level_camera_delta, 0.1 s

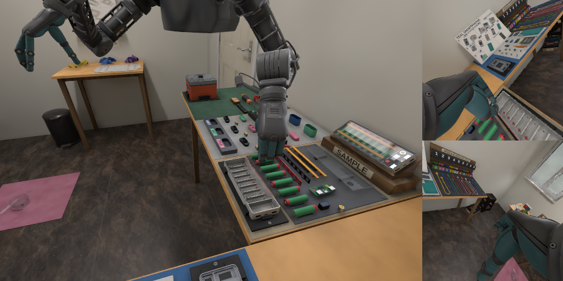R -456 118 611, 0 100 0, -69 0 -73, 96, tips 15 -12 123, 21 106 124, 4 106 125, -13 107 122. L 124 301 398, 0 100 0, 9 0 100, 0, tips 16 -36 122, 17 -53 122, 6 -43 73, -10 -40 65. Base. Camera 431, 0 53 85, 100 0 0

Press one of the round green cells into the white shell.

R500500500 L539533490499485499510t499508503i498488504m500500501r500499501 B500500500
